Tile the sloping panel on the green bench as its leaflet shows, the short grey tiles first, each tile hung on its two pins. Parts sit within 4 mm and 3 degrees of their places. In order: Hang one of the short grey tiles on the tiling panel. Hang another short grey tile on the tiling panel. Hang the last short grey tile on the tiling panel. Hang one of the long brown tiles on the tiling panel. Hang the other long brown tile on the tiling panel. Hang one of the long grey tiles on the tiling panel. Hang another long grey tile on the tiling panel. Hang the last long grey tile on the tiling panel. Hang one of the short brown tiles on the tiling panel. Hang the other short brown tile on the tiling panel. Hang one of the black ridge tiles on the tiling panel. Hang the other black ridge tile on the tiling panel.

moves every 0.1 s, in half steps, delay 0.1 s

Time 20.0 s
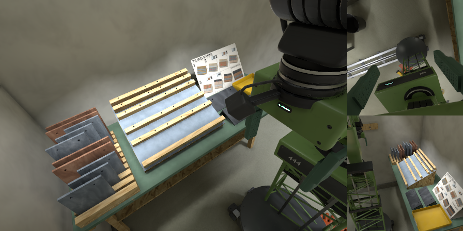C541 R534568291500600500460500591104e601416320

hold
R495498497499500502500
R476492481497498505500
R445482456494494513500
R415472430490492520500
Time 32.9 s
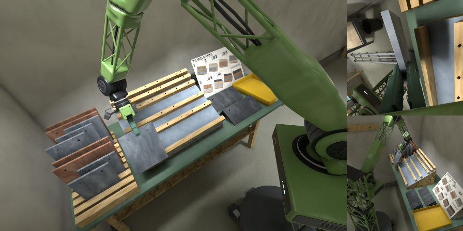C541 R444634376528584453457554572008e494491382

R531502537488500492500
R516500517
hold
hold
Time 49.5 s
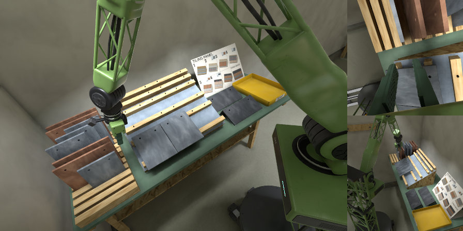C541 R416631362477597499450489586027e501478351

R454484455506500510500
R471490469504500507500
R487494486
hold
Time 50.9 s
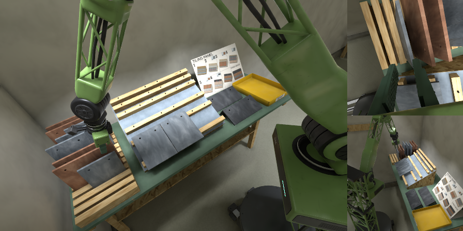C541 R407628353471596502450483585027e500479345

R462524496498502477500
R452532493498500470500
R450546495498500468500
R458558495499500473500
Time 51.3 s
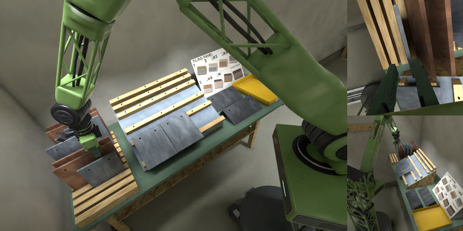C541 R399634352489599501448494585027e489488345

R474560497498500485500
R488560499
R498552501500500500500
R500540500
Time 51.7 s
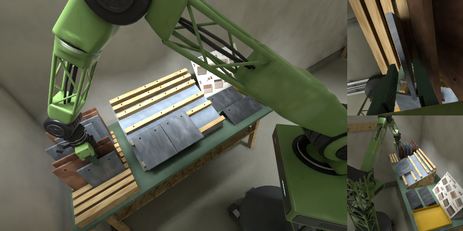C541 R394647351500600500448500586027e477501346

R500522500500500500500
R502506501
hold
R500500500500500500473
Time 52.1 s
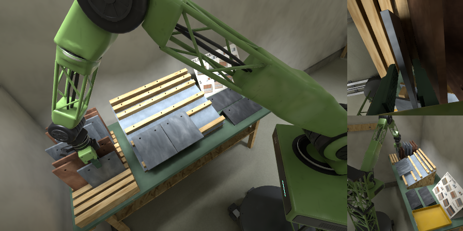C541 R394651351500600500448500586027e474504346

hold
hold
hold
hold
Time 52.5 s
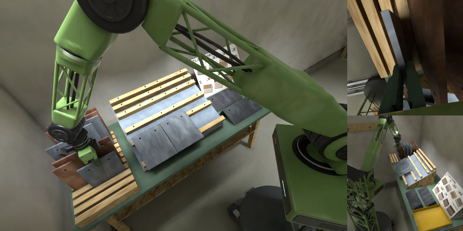C541 R394651351500600500448500586008e474505346

hold
hold
hold
R500482500
R502460501
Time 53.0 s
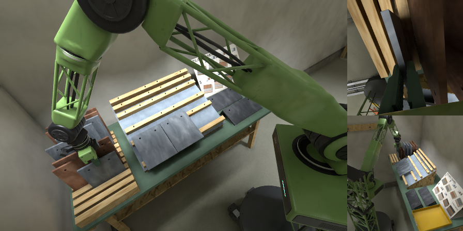C541 R394651351500600500448500586008e474505346

R508428500
R518404503
R535398507
R555406511
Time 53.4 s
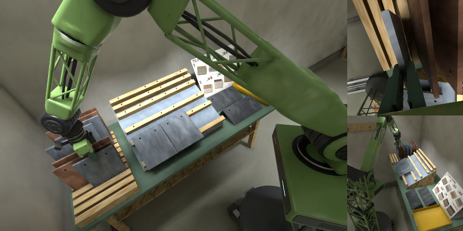C541 R396638352500600500448500586008e481497345

R570420517497498497500
R583438524493498494500
R592468537489496493500
R598494543486494490500
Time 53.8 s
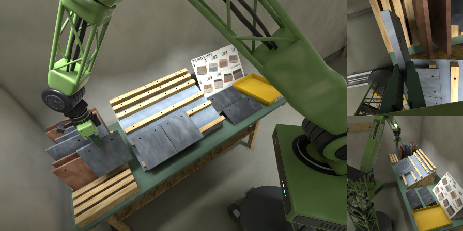C541 R413621356502600497447504585008e499480350

R600510545485492488500
R599512547485492486500
R601512548485492486500
R599514547485492488500
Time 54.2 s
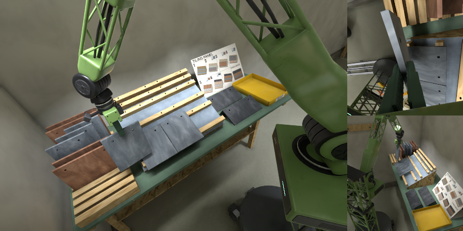C541 R434623366512598486443518580008e505476360

R600514545485492488500
R601512548483492485500
R601512548483492485500
R599512547483494487500
